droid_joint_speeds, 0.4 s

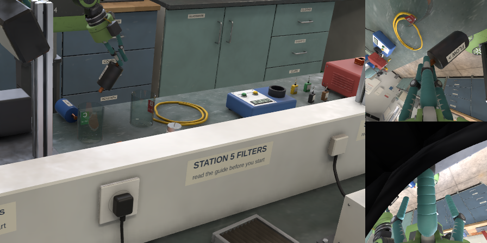R joints 133 48 -118 84 -63 99 -148, 488 -300 294, 0 0 -100, 0 -100 0, 102. L joints 112 8 -107 106 101 -102 78, 401 73 159, 13 50 -86, -21 -83 -52, 13. Torso joints 733. Camera 1857 -744 709, -73 55 -41, 56 82 10

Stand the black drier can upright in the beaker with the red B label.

[0.00, 0.00, 0.00, 0.00, 0.00, 0.00, 0.00, 0.00, 0.26, -0.13, -0.17, -0.11, 0.19, 0.06, -0.13, 1.00, 0.001]
